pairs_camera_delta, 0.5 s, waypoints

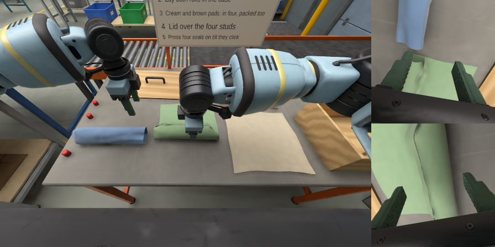R 24 3 470, 2 36 93, -1 93 -36, 84. L -182 -65 465, 0 60 80, 0 -80 60, 58. Base. Head 0 53. Camera 477, 0 -60 -80

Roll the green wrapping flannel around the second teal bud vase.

R: position x=-20 y=+22 z=+17 rotation rx=+10.7 ry=-0.2 rz=-0.2 grip=+6 | L: position x=-9 y=+3 z=-2 rotation rx=+0.0 ry=-0.1 rz=+0.2 grip=+3 | base forward=+0 left=+0 turn_left=+0.0
